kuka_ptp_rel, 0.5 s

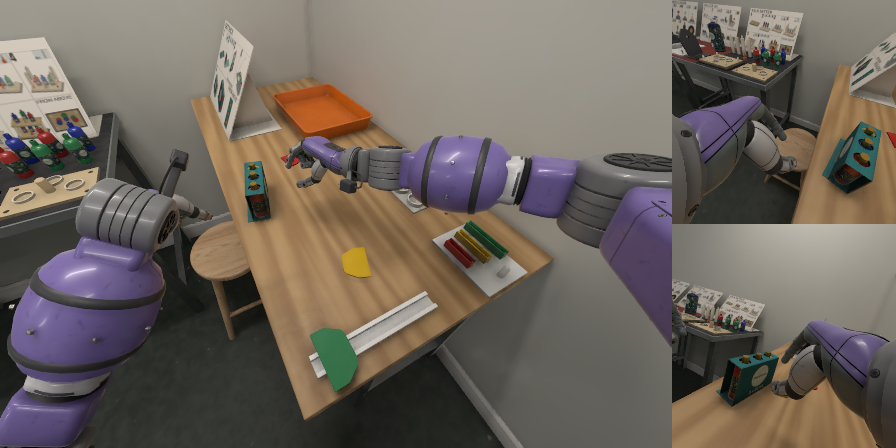R joints 102 40 -91 88 12 -5 86, 651 -19 918, 30 58 -75, 74 35 57, 19, tips 15 24 124, 15 72 126, 6 43 74, -10 40 66. L joints 54 23 -22 120 -1 -97 94, 573 185 911, 49 -34 -80, -53 -85 3, 18, tips 15 -24 124, 15 -70 125, 6 -44 74, -10 -40 66. Torso joints 389. Base. Head -11 48. Camera 177 -15 1266, 65 -13 -74, -20 -98 0

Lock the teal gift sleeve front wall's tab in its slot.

R: PTP_REL {A1 0.00, A2 0.01, A3 0.01, A4 0.06, A5 -0.01, A6 -0.06, A7 0.00}
R: GRIP(19.6)
L: PTP_REL {A1 0.10, A2 0.35, A3 0.74, A4 0.85, A5 0.64, A6 -0.79, A7 -0.48}
L: GRIP(17.5)
